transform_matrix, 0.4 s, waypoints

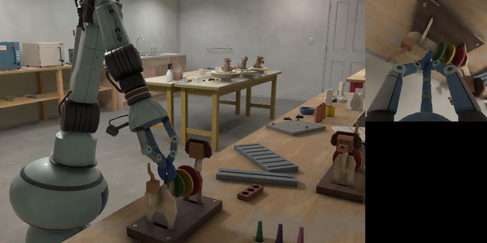R 214 -471 172, 34 -32 -89, 67 74 -1, 1, tips 0 -11 146, 5 5 145, -5 5 144. Base. Camera 140 -1240 452, 14 96 -23, 99 -15 0
matrix: -0.660 0.671 0.339 0.214 0.592 0.742 -0.316 -0.471 -0.464 -0.007 -0.886 0.172; gripper: 0.001; thumb: 0.000 -0.011 0.146; index: 0.005 0.005 0.145; middle: -0.005 0.005 0.144
base: 0.000 0.000 0.000

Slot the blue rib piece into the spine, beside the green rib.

matrix: -0.658 0.669 0.346 0.214 0.594 0.743 -0.308 -0.471 -0.464 0.003 -0.886 0.147; gripper: 0.027; thumb: 0.000 0.015 0.128; index: -0.022 -0.012 0.120; middle: 0.022 -0.012 0.120
base: 0.001 0.000 0.000
